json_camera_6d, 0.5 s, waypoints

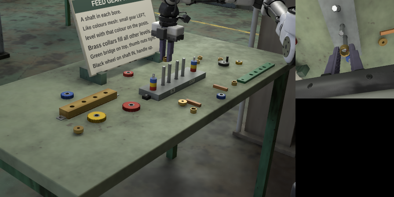R 66 -149 1449, -4 91 41, 77 29 -57, 19. Base. Camera 1411, 4 -91 -41
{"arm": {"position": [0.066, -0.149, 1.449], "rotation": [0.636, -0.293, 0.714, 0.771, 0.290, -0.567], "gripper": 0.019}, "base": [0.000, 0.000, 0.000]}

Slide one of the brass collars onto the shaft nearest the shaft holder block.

{"arm": {"position": [0.059, -0.117, 1.458], "rotation": [0.633, -0.296, 0.715, 0.773, 0.283, -0.568], "gripper": 0.014}, "base": [0.000, 0.000, 0.000]}
